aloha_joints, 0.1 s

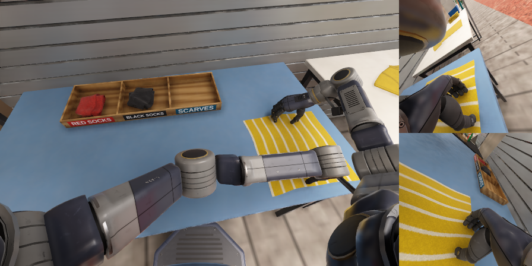R joints 46 67 -59 38 89 -90 -94, 562 -362 815, 1 0 -100, 19 98 0, 54, tips 15 12 124, 21 81 125, 4 81 125, -12 82 121, -28 84 109. L joints -53 64 -54 40 30 -56 28, 314 -402 815, 1 -1 -100, -48 88 -1, 54, tips 14 -12 124, 21 -81 125, 4 -81 125, -12 -82 121, -28 -84 109. Torso joints 527. Base. Head 0 55. Camera 105 -3 1378, 57 0 -82, 0 -100 0
[-0.923, 1.123, -0.949, 0.692, 0.529, -0.977, 0.489, 0.56, 0.014, -0.012, 0.124, 0.021, -0.081, 0.125, 0.004, -0.081, 0.125, -0.012, -0.082, 0.121, -0.028, -0.084, 0.109, 0.799, 1.162, -1.030, 0.658, 1.549, -1.577, -1.640, 0.56, 0.015, 0.012, 0.124, 0.021, 0.081, 0.125, 0.004, 0.081, 0.125, -0.012, 0.082, 0.121, -0.028, 0.084, 0.109, 0.527, 0.000, 0.000, 0.000, -0.001, 0.961]

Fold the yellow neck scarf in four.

[-0.924, 1.122, -0.948, 0.684, 0.532, -0.972, 0.486, 0.56, 0.015, -0.012, 0.124, 0.021, -0.081, 0.125, 0.004, -0.082, 0.125, -0.012, -0.082, 0.121, -0.027, -0.084, 0.109, 0.794, 1.161, -1.031, 0.649, 1.547, -1.573, -1.645, 0.56, 0.015, 0.012, 0.124, 0.021, 0.081, 0.126, 0.004, 0.081, 0.125, -0.012, 0.081, 0.121, -0.028, 0.084, 0.109, 0.527, 0.000, 0.000, 0.000, 0.000, 0.961]
